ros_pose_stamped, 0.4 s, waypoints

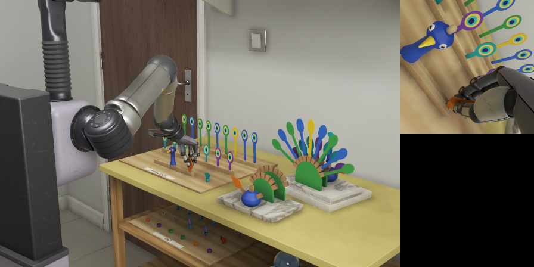R 579 -15 52, -4 -20 -98, 99 -16 0, 0, tips 12 34 105, 21 45 105, 5 45 105, -9 34 55. Base. Camera -810 -1106 660, 77 58 -27, 60 -80 -1
pose: {position: {x: 0.5792, y: -0.0146, z: 0.0523}, orientation: {x: 0.758, y: 0.644, z: -0.080, w: 0.065}}
gripper: {position: 0.0000}
thumb: {thumb_x: 0.0125, thumb_y: 0.0343, thumb_z: 0.1047}
index: {index_x: 0.0206, index_y: 0.0445, index_z: 0.1054}
middle: {middle_x: 0.0054, middle_y: 0.0453, middle_z: 0.1050}
ring: {ring_x: -0.0085, ring_y: 0.0337, ring_z: 0.0549}
base: {forward: 0.0000, left: 0.0000, turn_left: 0.000}

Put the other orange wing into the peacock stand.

pose: {position: {x: 0.5759, y: -0.0277, z: 0.0819}, orientation: {x: 0.760, y: 0.641, z: -0.081, w: 0.065}}
thumb: {thumb_x: 0.0195, thumb_y: 0.0733, thumb_z: 0.0787}
index: {index_x: 0.0147, index_y: 0.0246, index_z: 0.0943}
middle: {middle_x: 0.0034, middle_y: 0.0273, middle_z: 0.0930}
ring: {ring_x: -0.0085, ring_y: 0.0337, ring_z: 0.0519}
base: {forward: -0.0003, left: -0.0001, turn_left: 0.000}
